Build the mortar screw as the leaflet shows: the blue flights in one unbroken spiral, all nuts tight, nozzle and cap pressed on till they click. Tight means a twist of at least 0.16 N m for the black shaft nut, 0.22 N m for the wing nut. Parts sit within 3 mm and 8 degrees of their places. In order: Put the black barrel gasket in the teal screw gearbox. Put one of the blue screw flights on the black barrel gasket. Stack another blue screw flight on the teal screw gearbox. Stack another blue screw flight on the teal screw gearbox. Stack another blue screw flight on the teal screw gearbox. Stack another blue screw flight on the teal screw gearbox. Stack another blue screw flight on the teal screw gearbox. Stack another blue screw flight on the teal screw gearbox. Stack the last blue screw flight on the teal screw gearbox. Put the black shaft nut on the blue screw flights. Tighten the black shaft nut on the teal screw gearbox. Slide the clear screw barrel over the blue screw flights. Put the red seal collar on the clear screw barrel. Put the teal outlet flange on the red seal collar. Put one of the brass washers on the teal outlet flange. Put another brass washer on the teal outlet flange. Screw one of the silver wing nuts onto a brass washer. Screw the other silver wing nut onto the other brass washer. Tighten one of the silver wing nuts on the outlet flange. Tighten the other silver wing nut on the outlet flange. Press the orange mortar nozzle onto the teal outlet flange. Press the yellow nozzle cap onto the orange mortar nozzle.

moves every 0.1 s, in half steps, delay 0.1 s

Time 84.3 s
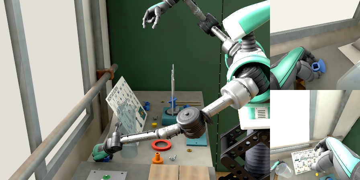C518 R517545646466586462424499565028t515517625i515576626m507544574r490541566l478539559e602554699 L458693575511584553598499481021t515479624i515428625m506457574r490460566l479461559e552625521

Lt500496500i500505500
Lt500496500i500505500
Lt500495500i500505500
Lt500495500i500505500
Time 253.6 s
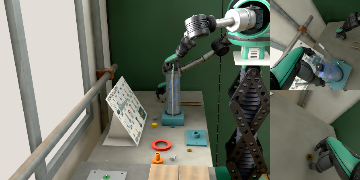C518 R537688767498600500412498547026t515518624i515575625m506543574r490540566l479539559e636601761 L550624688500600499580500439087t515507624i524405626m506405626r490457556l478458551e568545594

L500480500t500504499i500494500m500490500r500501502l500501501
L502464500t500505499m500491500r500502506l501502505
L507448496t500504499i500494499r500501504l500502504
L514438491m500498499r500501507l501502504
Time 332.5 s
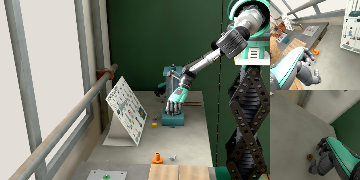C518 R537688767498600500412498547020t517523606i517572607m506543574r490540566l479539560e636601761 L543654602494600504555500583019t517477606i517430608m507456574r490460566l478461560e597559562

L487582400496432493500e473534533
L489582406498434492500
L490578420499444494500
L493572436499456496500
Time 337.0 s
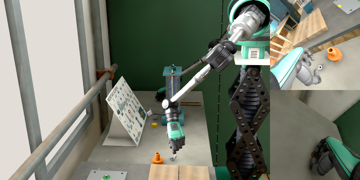C518 R537697767498600500412498547009t517529606i518563607m506544573r490540565l478539559e630601755 L539685571501600500486500599019t517477606i517430608m507456574r490460566l478461560e590575577

Rt500503499i500496499m500500497r500500497
Rt500504498i501495498m500500497r500500497l501501497
Ri501494498m500500497r500500497
hold
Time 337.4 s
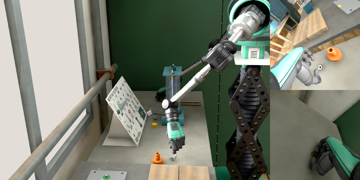C518 R537697767498600500412498547009t518530606i518563607m506544569r490540561l479540556e631601755 L539685571501600500486500599019t517477606i517430608m507456574r490460566l478461560e590575577

Rm500500497r500500497l500500498
Lt501502504i499496506
Lt501511513i498485514
Rm500500497r500501498l500501498 Lt502523517i498473516
Lt498531512i499471509
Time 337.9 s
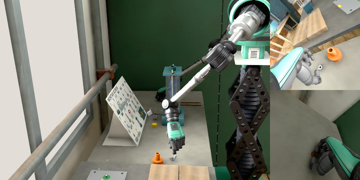C518 R537697767498600500412498547009t518530606i518563607m506544566r490540558l479540553e631601755 L539685571501600500486500599025t517480611i516424615m507456574r490460566l478461560e590575577

Lt499524505
Rm500501499r499501499l500501499 Lt498512500i501492499
Lt499504499
hold
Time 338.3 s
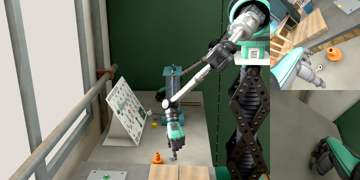C518 R537697767498600500412498547009t518530606i518563607m506544564r490541557l478541552e631601755 L539685571501600500486500599070t516511624i515395624m507456574r490460566l478461560e590575577

R498498500m500501499r500502499 Lt499495501i500503501
R498480500 Lt499488501i500508501
R500456498 Lt500484501i500512501
R504428489 Lt500487500i500511500
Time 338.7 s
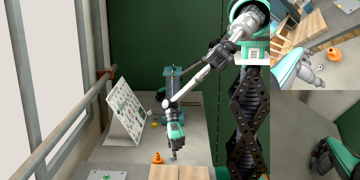C518 R537696767498600500411498547009t518530606i518563608m506545563r490543556l478542551e631601756 L539685571501600500486500599063t515506624i515399625m507456574r490460566l478461560e590575577

R505406478500498500500 Lt500489500
R507388470 Lt500488500i500507499
R507378461500496498500e533486546 Lt500486500i500511500
R508376455500494498500e522482542 Lt500488500i500512500
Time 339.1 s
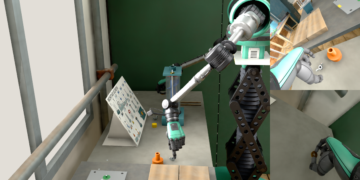C518 R538678764498600500411498546009t518530606i518563608m506545562r490543556l478542551e641601764 L539685571501600500486500599041t515490625i515411625m507456574r490460566l478461560e590575577

R507374451500494498500 Lt500491500i500512500
R507376449498494499500 Lt500502500i500508500
R507376449498492499500 Lt500499499m500500499r500500499l500500499
R508376447500490498500 Lt500501500m499500500r500500501l501500500
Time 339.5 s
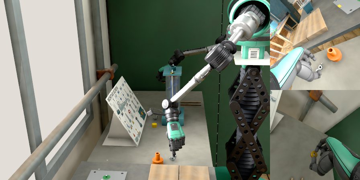C518 R540652754498600500410498543009t518530606i518563608m506545562r490543556l478542551e645598771 L539685571501600500486500599022t515478625i515426625m507456574r490460566l478461560e590576577

R507378443500488498500 Lt500496500i500504500r500500501
R506382437500484498500e466484506 Lm500500501r500500501
R505386431500478498500 Lt500496499i500505499m501500500r500500499
R505398417500468498500 Lt500499500i500501500r500500499
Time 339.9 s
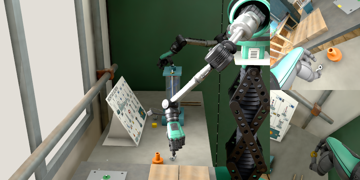C518 R542628742498600500406498535009t518530606i518563608m506545562r490543556l478542551e642595773 L539685571501600500486501599019t515477624i516429626m506457574r490460566l479461560e590576577

R508412402500456498500 Lt500497500i500503500
R516432392500450500500 Lt500494499i500506499m500500498r500500498l500500498
R528452391500452500500 Lt500499500i500501500m499500500r500500501l499500500
R535472402498464499500 Lt499502500i499497500r500500501
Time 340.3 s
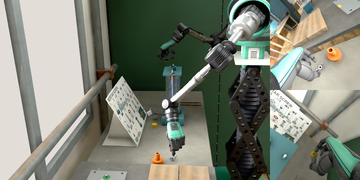C518 R544610724498600500400498508009t518530606i518563608m506545562r490543556l478542551e633593771 L539685571501600500486501599014t515474624i516433625m507456573r490460565l479461559e590576577

R535488420498476499500 Ll500500501
R526510451500488500500 Lm500500501
R515524476500494500500 Lt500501500
R504520493
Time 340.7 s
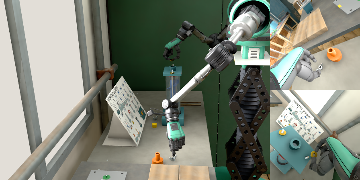C518 R550607707498600500401498489009t518530606i518563608m506545562r490543556l478542551e629594766 L539685571501600500486500599017t515476624i515431625m506456574r490460566l478461560e590576577

hold
R500500500
hold
R500500500498500500500
R500502502489500498500
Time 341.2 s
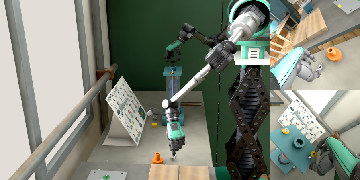C518 R551609706499600500401499488009t518530606i518563608m506545562r490543556l478542551e631595766 L539685571501600500486500599017t515476624i515430625m506457574r490460566l479461560e590576577

R503504503479500497500
R503506505472500496500
R503506505473500498500t499503499i501494497
R501508504483500498500
